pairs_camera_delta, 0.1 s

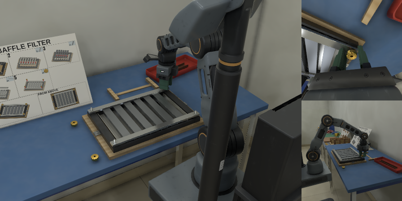R 65 -70 1391, -1 84 55, 40 -50 77, 33. Base. Camera 766, 1 -83 -56

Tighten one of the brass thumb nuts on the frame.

rotation rx=+0.2 ry=-23.2 rz=-15.3 | base forward=+0 left=+0 turn_left=+0.0
